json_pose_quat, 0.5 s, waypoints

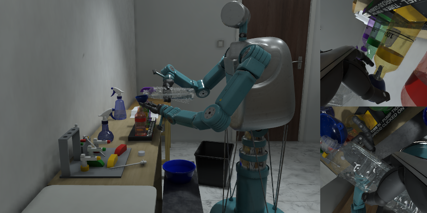R 463 -33 973, -12 99 0, 5 1 -100, 43, tips 13 15 123, 20 77 125, 3 69 128. L 594 -25 919, 92 -17 34, 12 98 17, 50, tips 15 -2 124, 15 -91 125, 6 -44 74. Base. Camera 401 1464 1225, 7 -98 -21, -100 -7 -2
{"right": {"position": [0.463, -0.033, 0.973], "rotation": [0.708, -0.703, -0.060, 0.026], "gripper": 0.043, "thumb": [0.013, 0.015, 0.123], "index": [0.020, 0.077, 0.125], "middle": [0.003, 0.069, 0.128]}, "left": {"position": [0.594, -0.025, 0.919], "rotation": [0.818, 0.105, 0.565, -0.001], "gripper": 0.050, "thumb": [0.015, -0.002, 0.124], "index": [0.015, -0.091, 0.125], "middle": [0.006, -0.044, 0.074]}, "base": [0.000, 0.000, 0.000]}

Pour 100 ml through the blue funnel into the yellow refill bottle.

{"right": {"rotation": [0.707, -0.704, -0.059, 0.027], "gripper": 0.028, "thumb": [0.016, 0.039, 0.119], "index": [0.020, 0.067, 0.124], "middle": [0.004, 0.048, 0.121]}, "left": {"position": [0.594, -0.025, 0.920], "gripper": 0.051, "thumb": [0.014, -0.002, 0.124]}}
